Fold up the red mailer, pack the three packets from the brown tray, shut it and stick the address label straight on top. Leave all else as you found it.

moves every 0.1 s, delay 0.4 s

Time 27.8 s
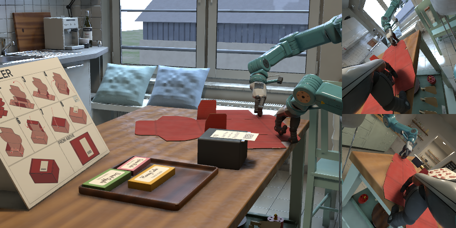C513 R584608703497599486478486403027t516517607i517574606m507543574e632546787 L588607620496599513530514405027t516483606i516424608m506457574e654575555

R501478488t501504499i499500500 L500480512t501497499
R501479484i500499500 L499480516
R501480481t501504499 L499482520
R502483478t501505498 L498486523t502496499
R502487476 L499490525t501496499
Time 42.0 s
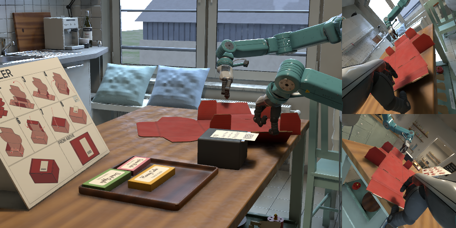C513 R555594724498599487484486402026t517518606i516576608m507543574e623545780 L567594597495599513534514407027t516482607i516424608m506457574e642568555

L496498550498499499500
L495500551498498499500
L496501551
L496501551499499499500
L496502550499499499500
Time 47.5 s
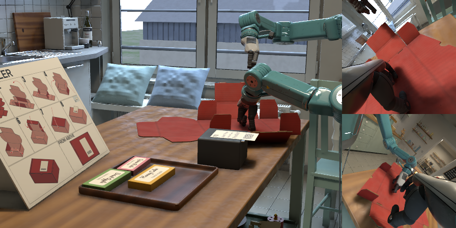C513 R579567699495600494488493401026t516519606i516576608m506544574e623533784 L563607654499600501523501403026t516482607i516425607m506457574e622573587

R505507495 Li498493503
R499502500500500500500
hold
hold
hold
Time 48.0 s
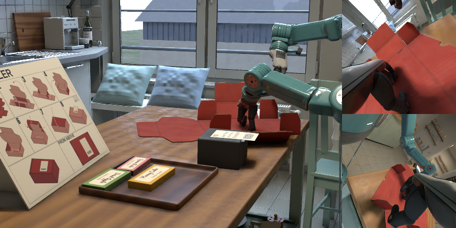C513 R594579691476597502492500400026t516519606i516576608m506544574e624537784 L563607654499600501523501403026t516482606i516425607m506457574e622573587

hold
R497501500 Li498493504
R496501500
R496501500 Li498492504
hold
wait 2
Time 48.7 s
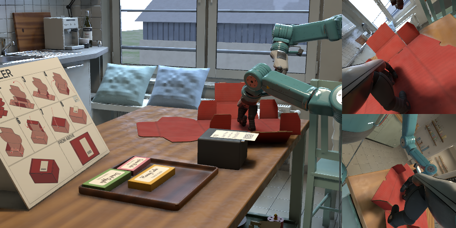C513 R594579691476597502491500400026t516519606i516576608m506544574e624537783 L563607654499600501523501403026t516482606i516425607m506457574e622573587

Rt500498503i499502504m500500503
Rt503492511i500510513m500502518
Rt501483517i502521516m498520540 Li498491504
Rt499475513i503522511m498544544
Rt498478505i505516503m499553530
Rt498488501m500536512
Rt499495499i502503499m500523501
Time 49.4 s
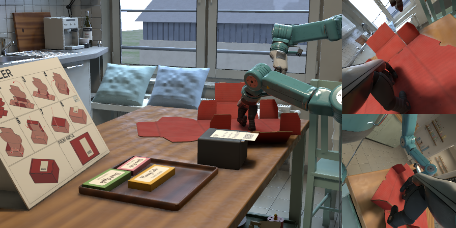C513 R594579691476597502491500400036t518513614i516584618m506544587e624537783 L563607654499600501523501403026t516482606i516425607m506457574e622573587

Rm500511499
hold
hold
Li498490504
hold
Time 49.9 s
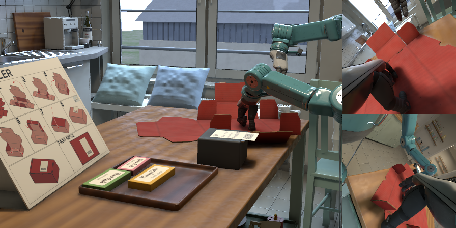C513 R594579691476597502491500400096t516489623i521605624m504603626e624537783 L563607654499600501523501403026t516482606i516425607m506457574e622573587

hold
Lt500502500
hold
hold
Lt500502501
hold
Li498489504
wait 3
Li497489504
hold
hold
R498511501t500508502i500494502m500498500 L500500500t499503501
R499521502t500510502i500490502m500495500 L497488503
R500526502t500509501 L489485517t500501500i498492503
R501525502t500505500m500496500 L482489530t500498500i500504499
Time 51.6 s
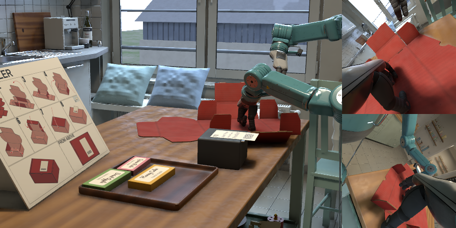C513 R594579691476597502491500400096t515488623i521606624m504606626e624537783 L563607653499600501523501403026t516482606i516424607m506457574e622573587

R501525501t499504500i500497500m500495500 L479496537500500500500t501498499i502509497
R500524501t499504500 L478501536i501509496
R500516501t500505500i500497500m500495500 L484509526i501505498
Rt500504500m500495500 L491516515
Rt500504500i500498500m500495500 L496520506i500501500
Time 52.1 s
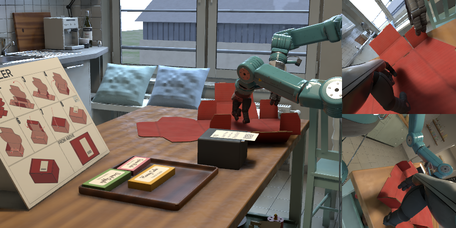C513 R593591692476597502491500400083t515499624i521595626m504600625e626542784 L557602664500600500523500403030t516483607i515419610m506457574e615567597

Rt500504500i500498500m500495500 L499518502
Rt500504500i500498500m500495500 L500514499
R499501500t500504500i500497500m500495500
Rt500504500m500495500 Li500499501
Rt500504500i500498500m500495500 Lt499500501
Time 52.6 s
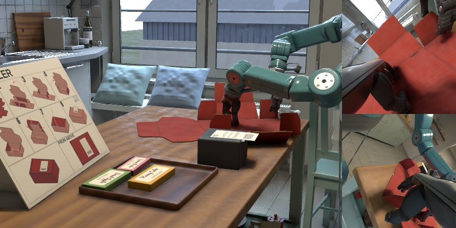C513 R594594692476597502491500400071t515506625i521591626m504592625e627544784 L553607672500600500523500403026t517482606i516425607m506457574e613564607

Rt500504500i500497500m500495500
Rt500504500m500495500 Li499498502
Rt500503500i500497500m500495500
Rt500503500i500497500m500495500
Rt500503500i500497500m500495500
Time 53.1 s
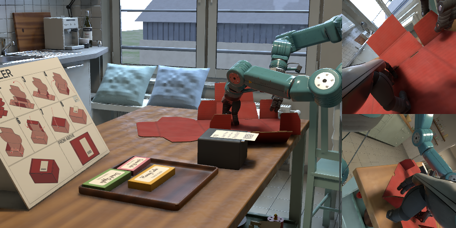C513 R594594692476597502491500400059t515512625i521588626m504584625e627544784 L553607672499600500523500403026t517482606i517425607m506457574e613564607

Rt500503500i500497500m500495500
Rt500504500i500497500m500495500 Lt498501501
Ri500496500m500495500 Li499498503
Rt500504500i501496500m500495500
Rt500504500i501495500m500495500 Li499497503
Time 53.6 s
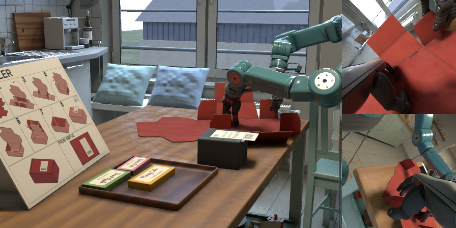C513 R594594692476597502491500400048t515516625i521583626m504576625e627544784 L553607672499600500523500403026t517482606i516425607m506457574e613564607

Rt500504500i500494500m500495500
Rt500504500i500494500m500495500
Rt500504500i500493500m500495500 Li499496503
Rt500505500i500493500m500494500
Rt500505500i500493500m500494500 Li499495503
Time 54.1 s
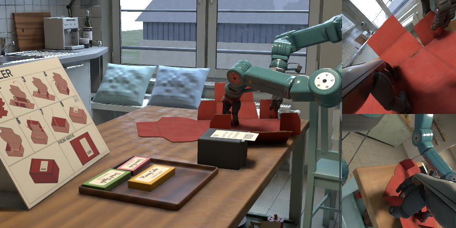C513 R594594692476597502491500400035t515522625i521576626m504568626e627544784 L553607672499600500523500403026t517483607i516425607m506457574e613565607

Rt500505500i500493500m500494500
Rt500505500i500493500m500494500
Rt500505500i500493500m500494500 Lt498500501
Rt500505500i500493500m500494500 Li499494503
Rt500505499i500493499m500495499 L500515499
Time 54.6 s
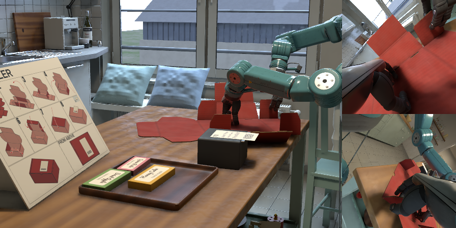C513 R594594692476597502491500400019t515528625i521565626m504559626e627544784 L553607672499600500523500403026t517482607i516425607m506457574e613565607

Rt500506499i500492499 Lt497500501
Rt500507498i499494498m500497498
Rt502521492i499487494m500492496 Li498494503
Rt504534483i498480489m501487493 Li498493503
Rt506537479i498479487m501484491
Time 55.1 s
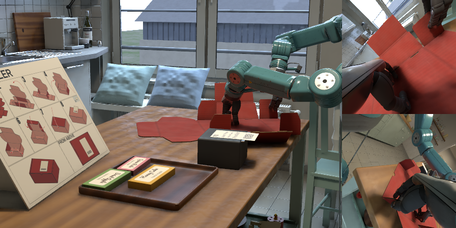C513 R594594692476597502491500400003t515535624i521554626m504552626e627544784 L553607672499600500523501403026t516482606i516425607m506457574e613565607

R497501501500500499500i498479488m501483491
R492497501500499492500
R486492501500498485500 Li498493503
R482491500499498481500 Li498492503
R481493499499498481500 Lt497500501
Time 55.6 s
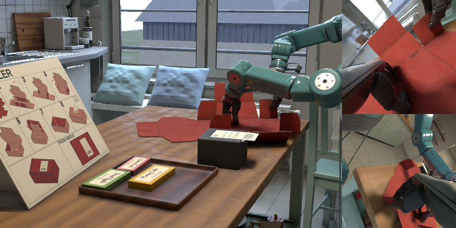C513 R594594692476597502492500400000t515538623i521549623m505552625e626544784 L553607672499600501523501403026t516482606i516425607m506457574e613565607

R480494499499498481500e481496483
R479496499500499481500
R478498499500499482500
R477500499500498482500 Lt497501501
R476502499500498481500
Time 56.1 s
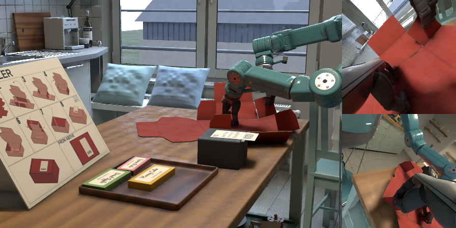C513 R589591692507600500497500400000t515539623i520549624m504552626e619542778 L552607672499600501524501403026t516481606i516424607m506457574e613565607

R475504498501498482500 Lt498502501
R474507498501498486500
R474509498501498491500
R482509499501499495500
Rt503535481m501484490 Li498493504
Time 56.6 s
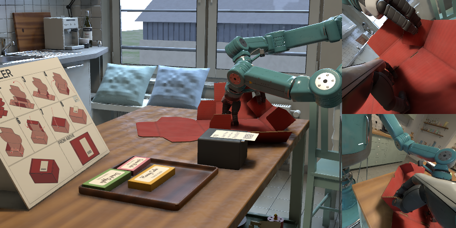C513 R581588691541591500501500400000t516539623i520550624m504551626e608543764 L552607672499600501524501403026t516481606i516424607m506457574e613565607

hold
Lt499502501
R496507501
R490509501500500499500 L501515498
R484512501500500497500 Lt499502501
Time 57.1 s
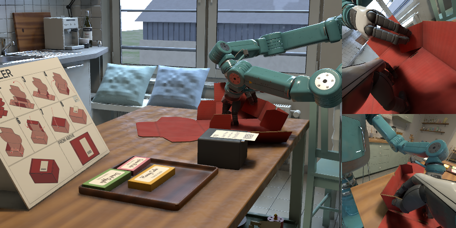C513 R575589690550587501503500400000t517539623i521550624m505551626e604544755 L552607672499600501523501403026t516482606i516424607m506457574e613565607

R481515499501500496500
R482516498501500496500
R483518498501500495500
R485518499501500495500 Lt500503501
Rt504536479m500486491
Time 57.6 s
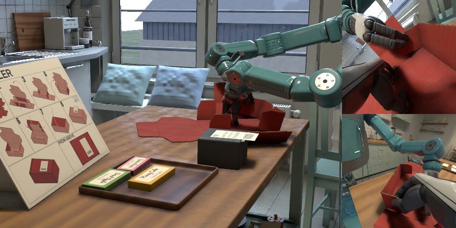C513 R570591690554584501503500400000t517539623i520550624m505551626e601545749 L552607672499600501523501403026t516482606i516424607m506457574e613565607

R492512501
hold
R494511501
Rt499528487i499483491m500489494 Li499493503
Rt499510496i500494497m500496498 Lt501504500
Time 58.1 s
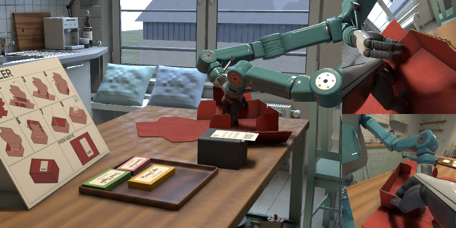C513 R567593689560580501504499400000t521539623i521550624m505551625e598545736 L552607672499600501523501403026t515481607i516424608m506457574e613565607

Rt499500500i500501500m499500500
Rt498499500i500501500m499501500
Rt498499500i500501500m499502500
Rt499498500i500501500m500502500 Li498494504
Rt498495500i500506500m500508500
Rt496488501i500513501m499514500 Lt501505501
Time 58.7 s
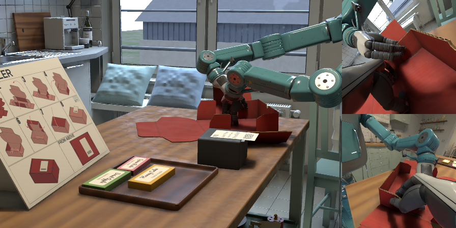C513 R566595689558581501504499400000t522537624i521552624m506552626e598545736 L552607672500600501523501403026t516481606i517423607m506457574e613564607

Rt495485501i500518501m499520499 Li498495504
Rt496490501m499520499 Lt501506501
Rm498520498
Rm497516499 Li497496503
Rt499500500i500501500m497512500 Lt500507501
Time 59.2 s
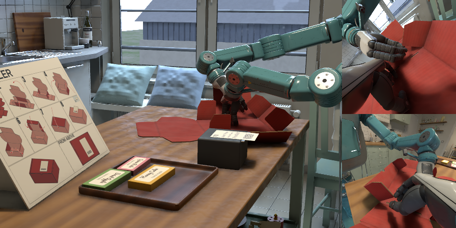C513 R566595690557582501503499400023t518525624i521565625m506563625e599546738 L552607672501600502524502403026t516481606i517423608m506457574e612564607

Rm496508500
Rm497505501 Lt499508501i498497503
R497500495m497503501 Li498497502
R497498495m498501501 Li498498502
R497497495m498500501 Lt498509501
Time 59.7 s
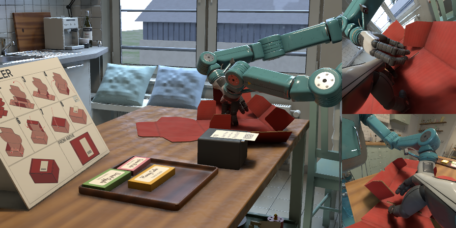C513 R566596691557582500503498400040t516521625i521572625m504579623e599546738 L552607672502600503524503403026t517480607i516422608m506457574e612564607

R497496495m499500501
R501491496502500500500m499500501 Lt498509500
R506486497501500502500m500501501 Li498498501
R510484501501500503500e504492528
R511485503501500504500m501497500
R510484503500500505500m501496499 Li499497500
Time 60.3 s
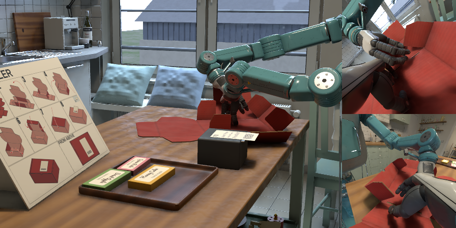C513 R566595690558582501503499400038t515521625i521572625m503575625e599545740 L552607672502600503524503403026t517481607i516424609m506457574e612564607

R507484502499500507500m501497499
R501483501499501511500 Lt500505499
R495481500499502515500 Lt501505499i499498501
R488481499500503517500 Li499499501
R482484498500503517500 Lt502504499
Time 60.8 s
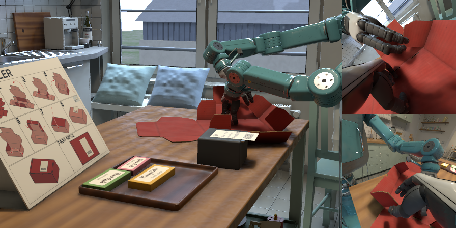C513 R571586691550587502503500400037t515521625i521572625m503574625e602541754 L552607673499600500523501403029t515484607i516424608m506457574e612564607

R470490496500503516500 Lt502503499
R458497495500503515500e492491487
R452501494500503513500e490492479
R451503494500503513500e489495475 Lt503502498i499500501
R451505494500503512500e489497472
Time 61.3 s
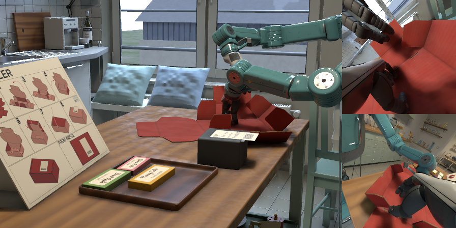C513 R565577690523597501499501400037t515521625i521572625m504573625e604536760 L552607673499600500523500403029t515484607i516423607m506457574e612564608

R452508495500502511500
R456514496500501509500 Li499502502
R462518496500501506500
R477514497501501503500 Lt503503499
R491507499 Li499502502
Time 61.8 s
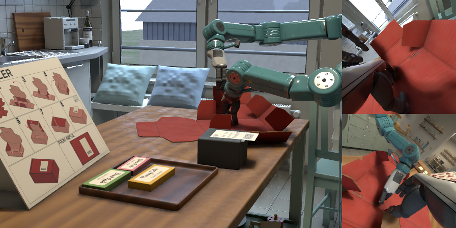C513 R540577688501600500493500400037t515521625i521572625m504573625e598533746 L552607673499600500523501403029t515483606i516422607m506457574e613564607

Li499503502
hold
hold
hold
hold
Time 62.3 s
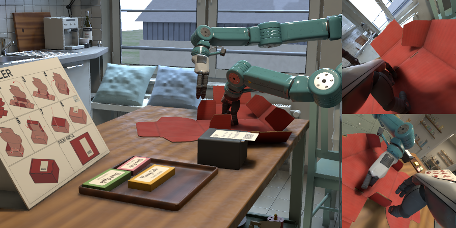C513 R527582687493600501492500400037t515521625i521572625m504573625e595533734 L552607673499600501523501403028t516483606i516423607m506457574e613564607

R499502499
Li499503501
hold
R499501500
hold
R499507500t500506499i500495500m500495500 L502507497t502502499
R499518500 L502494496
R499526499t500505500i500495500m500495500 L511486496
R500527499t500503500i500495500m500495500 L526485498t499500500i500501500
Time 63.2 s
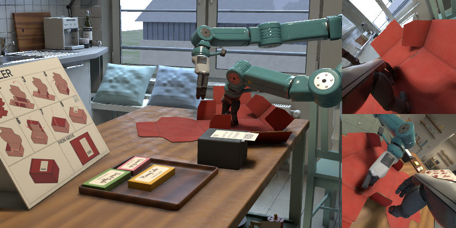C513 R528583687493600501492501400037t515521625i521572625m504573625e595533734 L552607673499600501523501403028t516483606i516424607m506457574e613564607

R501521499t500503500i500495500m500495500 L539494498t498499500i500499499
Rt500504500i500495500m500495500 L543499498i500498499
R500503500i500495500m500495500 L536505498
R500501500t499504500i500495500m500495500 L523514499
Rt499504500i500495500m500495500 L510519499500500499500
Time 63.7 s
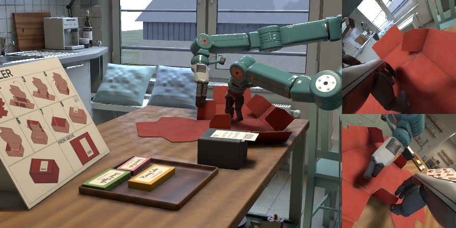C513 R527593687494600501492501400023t516527624i521565625m504566625e596539731 L559603671500600500523500403027t518483607i516426608m506457574e616569601

Rt500504500i500495500m500495500 L503520500
Rt500504500i500494500m500495500 L501515500
Rt500504500i500494500m500495500
Rt500505500m500495500
Rt500501500m500499500
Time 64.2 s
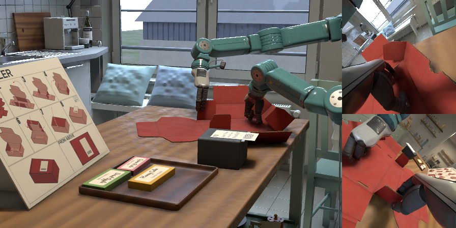C513 R527594686493600501492501400010t515533624i521558626m504558625e596539731 L572607671500600500523500403027t516482607i516425607m506457574e622576596

Rt502515494i499490495m501495497
Rt504530486i498481490m501491494
R500499501500500503500t506539478i498475485m501487492 Li500500502
R505495501500499507500
R511492503500498511500i497475486m501486493e508502547
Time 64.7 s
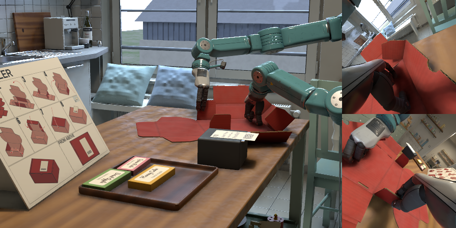C513 R528594686493600501492501400000t515537624i521550625m504553626e596539731 L572607671499600500524500403027t516482606i516424607m506457574e622576596

R515491503500497513500
R519492503500497515500
R522494503500497515500 Li499500502
R524497503500496515500
R525501503500496513500
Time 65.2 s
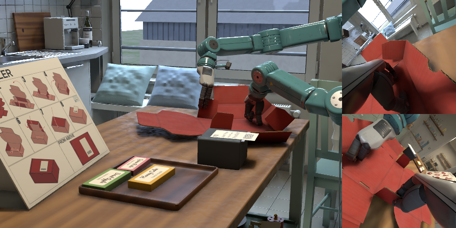C513 R531592687478598502495500400000t514539624i521549625m502552625e599540747 L572607671499600500523500403027t516482606i517424607m506457574e622576596

R525504503500497509500
R525507503500497504500 Li499499502
R520509503
R511509502501499498500
hold
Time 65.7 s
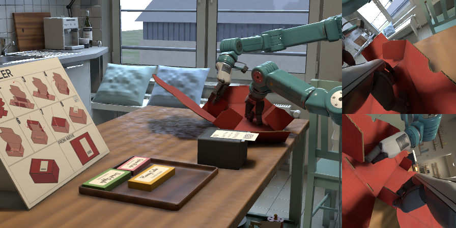C513 R541588688452588500501500400000t513539624i521549625m502551624e608541765 L573607671499600500523501403026t516482606i516425607m506457574e622576596

Li499499503
hold
R506509502 Li499498503
R512510503501502498500
R517513503e506500509
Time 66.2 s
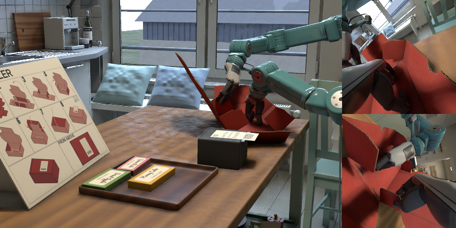C513 R545588688450587498503500400000t512539623i521550625m502551624e610541768 L573607671499600501523501403026t516482606i516425607m506457574e622576596

R518515502500501499500t510538478i497474484m503489494
R516518502 L499515498
R515520502501501498500
R511518502 Li499497503
R505513502501500498500 Lt501501501
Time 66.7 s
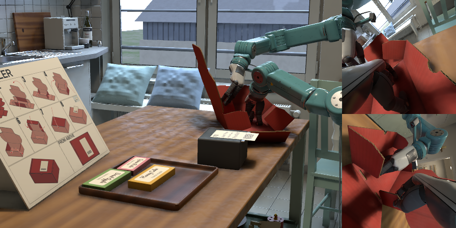C513 R551590688449586499501500400000t512539623i521550625m501551624e613541771 L573607671499600501523501403026t516482606i516425607m506457574e622576596

hold
hold
R503511501 L499502496499499499500t500507505i498491506
L498488492499498499500t499514512i498482514
Rt509537478i497475485 L495476484499495499500t498518516i498477517
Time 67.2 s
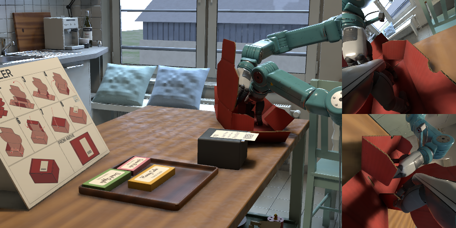C513 R555593688447585499501499400000t512539623i521550625m501551623e615543773 L573607671499600501523501403026t516482606i516425607m506457574e622576596

L493468476500492499500t500512512i501489512
L492465472501490499500i502500503
L493466471502489497500i501505500
L496471475504488493500t499500500i500502499
L498477479507487490500i500498498
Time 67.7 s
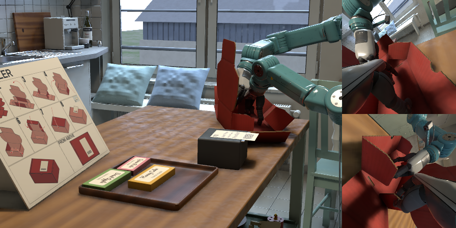C513 R555593688448585499501499400000t511539623i521549625m502551623e615543773 L571598665500600500529500404056t515500623i514401626m506457574e621574592

L500483482508487489500i499494498
L501486484509488488500i500498498
L501487485509489488500
L501488485510489488500
L501489485510488488500
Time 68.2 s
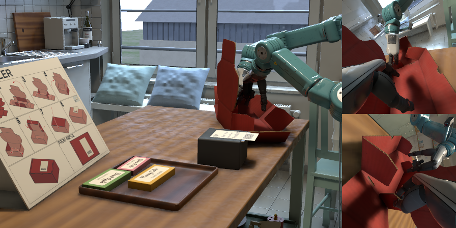C513 R555593688448585499501499400000t511539623i521549625m502551623e615543773 L570584653512599510550503414054t515501624i515407626m506457574e621571584

L502490485510488489500
L502491486511489489500
L501494486512490490500
L501496487513490491500
L502497487514491492500
